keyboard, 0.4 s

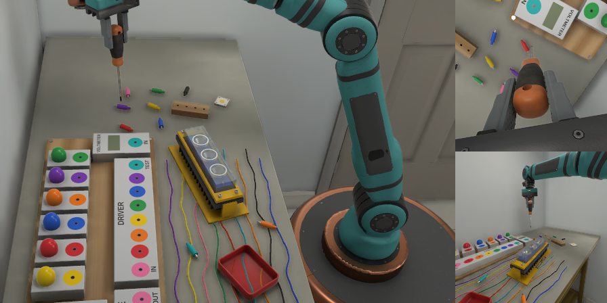R -183 698 1161, 6 100 -6, -68 0 -73, 31. Camera 971, 7 65 75, 99 -10 0

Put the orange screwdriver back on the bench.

> a48 f2 w14 k1 e16 l1 x3
